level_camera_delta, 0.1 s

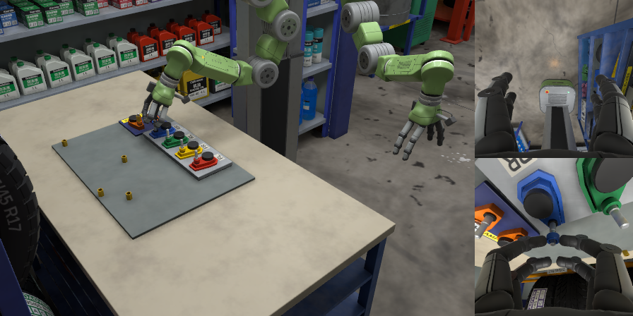R -304 746 1339, -49 86 -12, 25 0 -97, 16, tips 18 -17 131, 18 15 131, -18 11 130, -18 -11 130. L 533 749 1176, 0 100 0, -86 0 -51, 126, tips 18 74 147, 18 -74 147, -18 -74 147, -18 74 147. Base. Camera 826, -1 55 83, 100 1 0

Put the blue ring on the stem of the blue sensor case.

R500516501500500500485t500501500i500497499m500500500r500500500 L500500500500500500500 B500500500
